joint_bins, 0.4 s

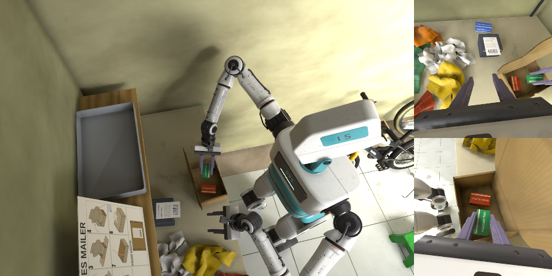R joints -31 107 -1 125 107 -27 -38, 372 -269 845, 25 47 -85, 88 -47 0, 39. L joints 66 28 -66 119 53 -83 63, 473 -9 951, 43 -38 -82, -37 -90 23, 56. Torso joints 346. Base. Camera 625 217 2235, -21 -42 -88, -91 42 2

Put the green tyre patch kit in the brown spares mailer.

69 137 163 117 121 150 129 76 127 128 127 128 127 129 128 112 130 128 128 128
